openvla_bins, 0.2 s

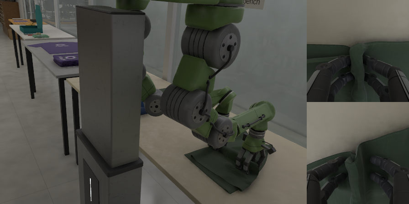R 397 270 1101, -6 93 37, -83 16 -53, 48, tips 18 -32 147, 18 32 146, -18 32 146, -18 -31 146. L 296 211 1235, -6 93 37, 84 -16 53, 2, tips 19 10 144, 18 -8 143, -18 -9 144, -18 9 144. Base. Camera 1459, 6 -92 -38

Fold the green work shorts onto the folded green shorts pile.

128 128 128 128 128 128 63 128 135 126 128 117 125 128 116 125 128 139 125 128 128 128 128 128 128 0 128 128 128 128 128 128 128 128 128 128 128 128 128 128 128
